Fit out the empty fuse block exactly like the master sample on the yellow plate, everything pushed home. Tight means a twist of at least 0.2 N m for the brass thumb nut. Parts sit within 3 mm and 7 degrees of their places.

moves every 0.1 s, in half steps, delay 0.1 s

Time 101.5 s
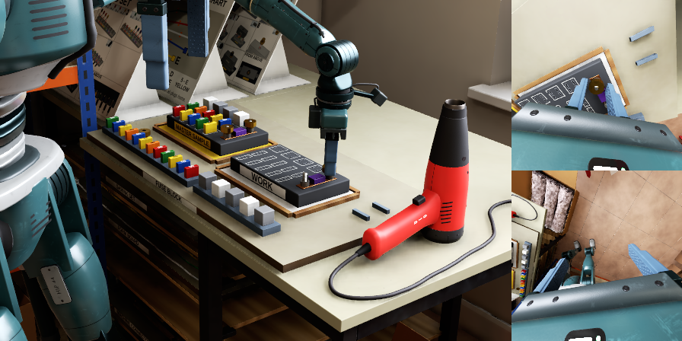C523 R481562461501600500474500403110e408507444 L539659624499600500505500400034e485574666

L497452503
L492424507
L476414520500498500503
L452424536500496500500
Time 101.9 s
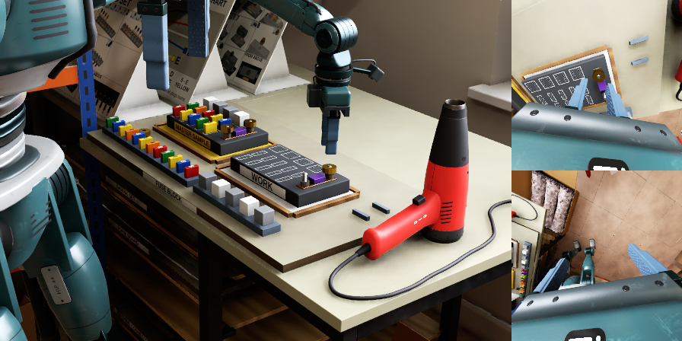C523 R481562461501600500474500403110e408506444 L536644626500600500510500401034e481569671

L432446552500492500500
L421472563499486503500
L416492565499484503500
L412498566500484500500
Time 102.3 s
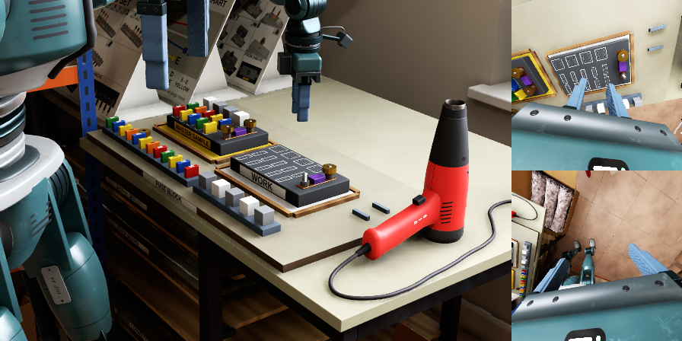C523 R481562461501600500474500403110e408507444 L522637637500600500518500402037e468564680

L411500569500486500500
L413500568501486502500
L413500568501486502500e401464517
L414500565498488501500e400466508
